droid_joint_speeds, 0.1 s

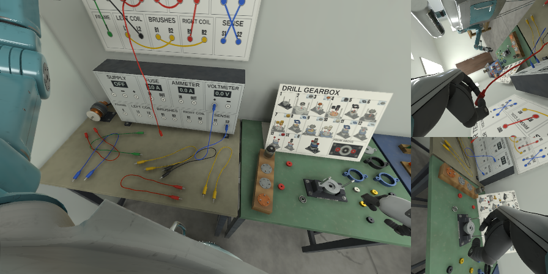R joints -8 30 25 129 52 -83 -51, 376 -371 163, 30 -26 -92, 66 75 0, 11, tips 18 28 106, 17 66 108, 6 43 74. L joints 86 51 -20 55 113 -103 -122, 537 390 551, 80 -44 -41, 48 88 0, 2, tips 18 -34 106, 18 -57 108, 7 -45 63. Torso joints 407. Base. Head 21 51. Camera 110 27 618, 59 23 -77, 36 -93 0

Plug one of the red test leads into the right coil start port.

[0.00, 0.00, 0.01, 0.02, 0.01, -0.01, 0.01, 0.88, 0.000, 0.000, 0.000, 0.000, 0.000, 0.000, 0.000, 0.000, 0.000, -0.70, 0.32, 0.16, 0.65, 0.36, 0.28, 0.03, 1.00, 0.001, 0.014, 0.010, 0.000, 0.000, 0.000, 0.000, 0.000, 0.000, -0.003, 0.000, 0.000, 0.00, 0.00, 0.00]
